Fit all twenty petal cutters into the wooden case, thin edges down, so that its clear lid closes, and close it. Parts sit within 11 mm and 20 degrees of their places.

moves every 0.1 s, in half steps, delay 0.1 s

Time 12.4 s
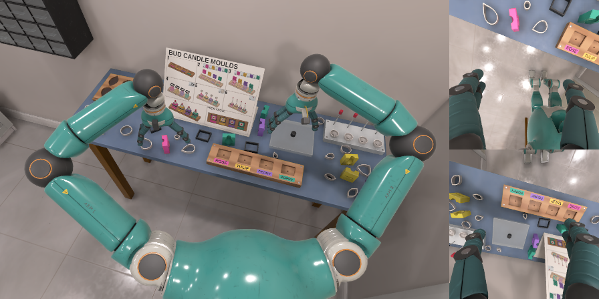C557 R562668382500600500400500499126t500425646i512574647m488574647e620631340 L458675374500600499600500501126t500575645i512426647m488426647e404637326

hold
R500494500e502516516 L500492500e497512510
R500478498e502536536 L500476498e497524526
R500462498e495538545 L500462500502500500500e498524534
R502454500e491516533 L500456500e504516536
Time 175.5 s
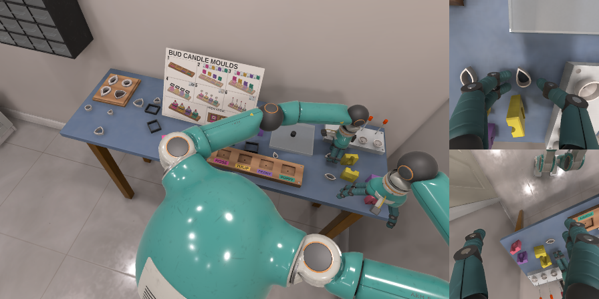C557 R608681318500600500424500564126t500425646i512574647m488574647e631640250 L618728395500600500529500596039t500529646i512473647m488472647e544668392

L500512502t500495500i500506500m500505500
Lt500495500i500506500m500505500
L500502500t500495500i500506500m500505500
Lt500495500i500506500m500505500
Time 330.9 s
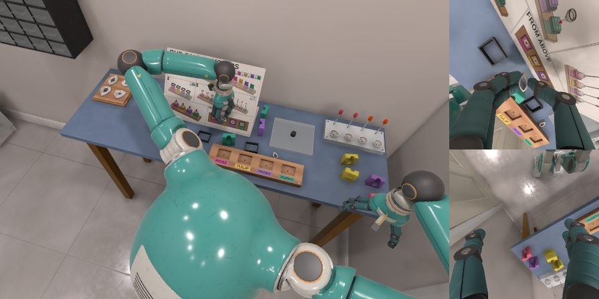C557 R604681308499600500431500573126t500425646i512574647m488574647e619640236 L504708427500600500576500564009t500514646i512488647m488487647e431643426

B486530535
B484533539
L498500500 B483534540
B484533539
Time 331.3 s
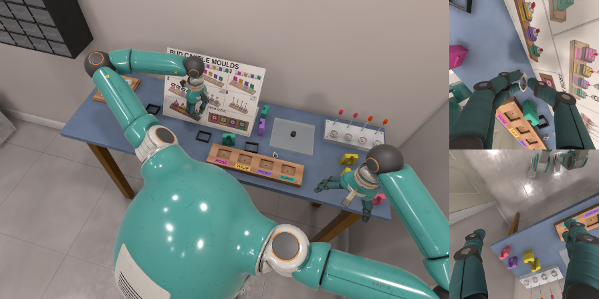C557 R589681325500600500424500565126t500425646i512574647m488574647e612640254 L477708432500600500569499572009t500514646i512488647m488487647e407643424

B485531537
B487527533
B489522526
B492517520
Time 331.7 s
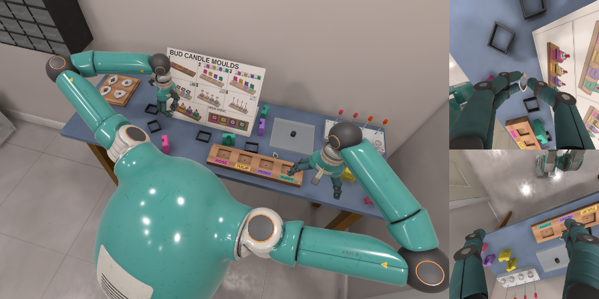C557 R572681340500600499418500557126t500425646i512574647m488574647e603640272 L450708435501600500561499579009t500513646i512488647m488487647e380643418

B495511513
hold
hold
hold
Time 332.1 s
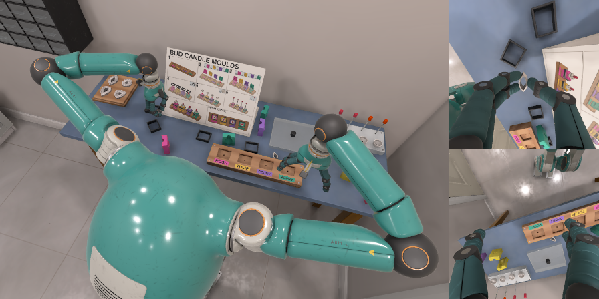C557 R567681344500600499416500554126t500425646i512574647m488574647e599640279 L442708435501600500559499581009t500514646i512488647m488487647e370643415

hold
hold
hold
hold
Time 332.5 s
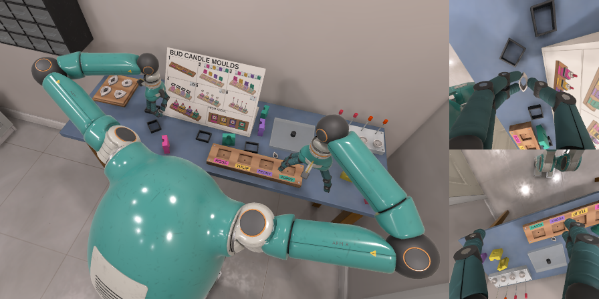C557 R568681344500600500416500554126t500425646i512574647m488574647e599640278 L442708435500600500559499581009t500514646i512488647m488487647e370643415

L498500502
L484502516
L467504532500504500500
L447508554500514500500
L429510572500526500500
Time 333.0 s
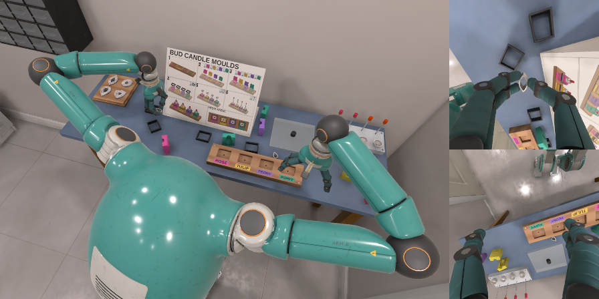C557 R568681344500600500416500554126t500425646i512574647m488574647e599640278 L439709438500600500560499580009t500514646i512488647m488487647e369641413

L412510586500542500500
L405512594500558500500
L402514599502566500500
L404514599502568500500
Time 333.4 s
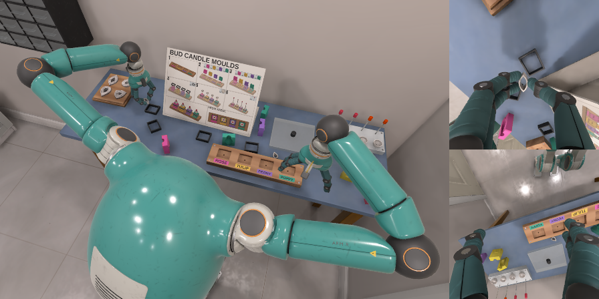C557 R568681344500600500416500554126t500425646i512574647m488574647e599640278 L421711456501600499580500560009t500514646i512488647m488487647e366637407

L402514599502568502500
L402514599502568502500
L404514597502566502500
L407514594502564502500
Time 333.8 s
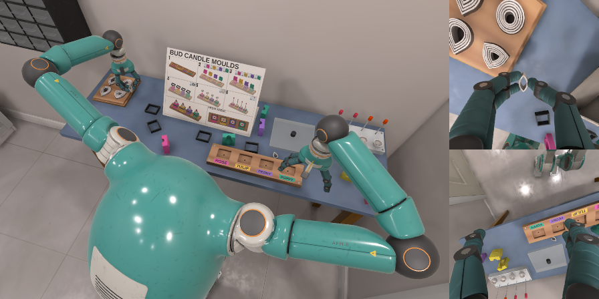C557 R568681344500600500416500554126t500425646i512574647m488574647e599640278 L400714477501600500599499515009t500514646i512488647m488487647e367641411

L417512587502556500500
L428512578502544500500
L440514565502530502500
L451516553500518502500
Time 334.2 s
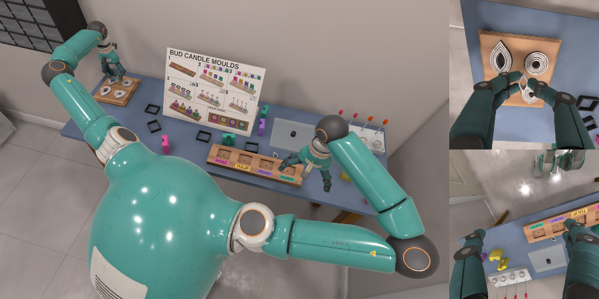C557 R568681344500600500416500554126t500425646i512574647m488574647e599640278 L381716495502600500597498475009t500513646i512488647m488487647e373652421

L473520533e536530532
L492524515
L498516504
L500510502
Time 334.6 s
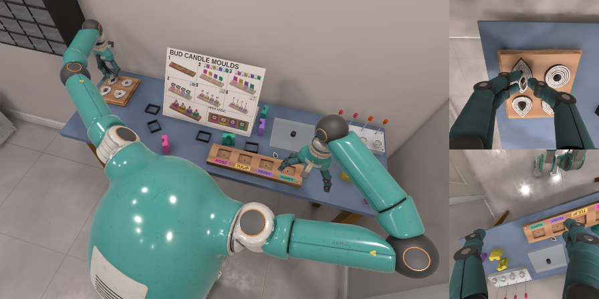C557 R568681344500600500416500554126t500425646i512574647m488574647e599640278 L374720503501600499595499468009t500513646i512488647m488487647e379659429

hold
L500502500
hold
L500500500
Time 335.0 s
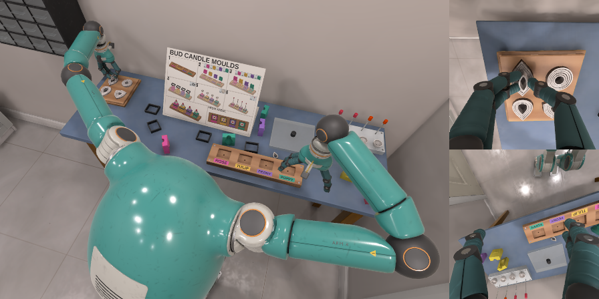C557 R568681344500600500416500554126t500425646i512574647m488574647e599640278 L374722503501600500595499468009t500513646i512488647m488487647e380660429

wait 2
L498500498
L496502496
L494504497
L496504498
L500504500
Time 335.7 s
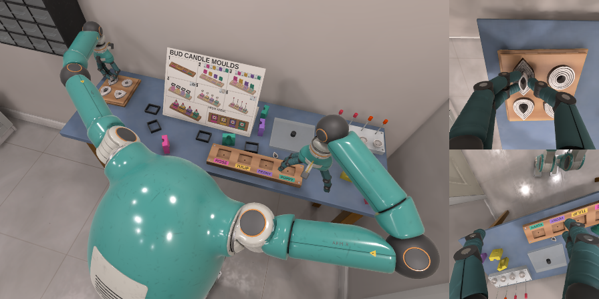C557 R568681344500600500416500554126t500425646i512574647m488574647e599640278 L373722502501600500595499468009t500513646i512488647m488487647e379660428

L500504500
L500504500
L500504500
hold
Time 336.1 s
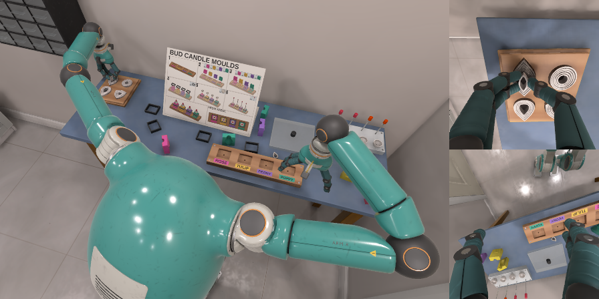C557 R568681344500600500416500554126t500425646i512574647m488574647e599640278 L373723502501600500595499468009t500513646i512488647m488487647e379660428

hold
hold
Lt500498499i500502499m500503499
L500502500t500499500i500501500m500501500
Lt500501500i500498500m500498500
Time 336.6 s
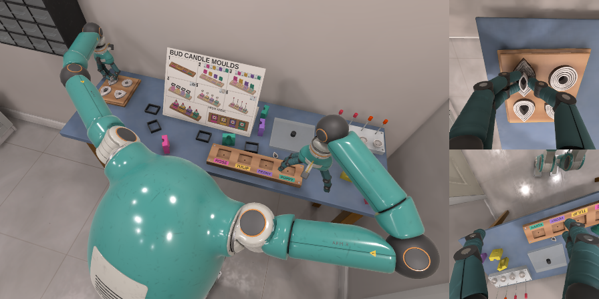C557 R568681344500600500416500554126t500425646i512574647m488574647e599640278 L373723502501600500595499468009t500514646i512488647m488487647e379660428

L500498500t500503500i500497500m500497500
L500494500t500504500i500496500m500496500
L500492500t500505500i500494500m500495500
L500486500
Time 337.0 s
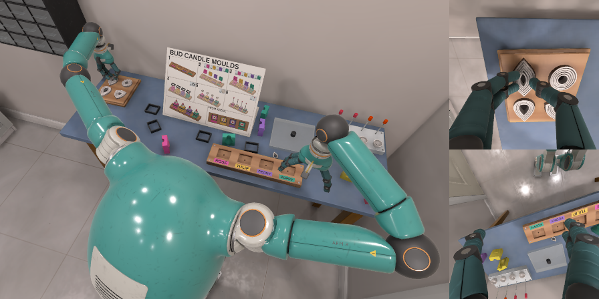C557 R568681344500600500416500554126t500425646i512574647m488574647e599640278 L373723502501600500595499468016t500517646i512485647m488484647e379660428

L500478500i500497500
L500476500
L500480498
L500488500
